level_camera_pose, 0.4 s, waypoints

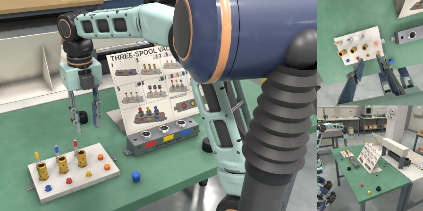R -195 508 775, 0 100 0, 86 0 52, 42. Base. Camera 695, 1 50 87, 100 -2 0
R451627444500600500586500552042 B500500500

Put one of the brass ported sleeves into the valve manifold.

R419647431499600500586500552042
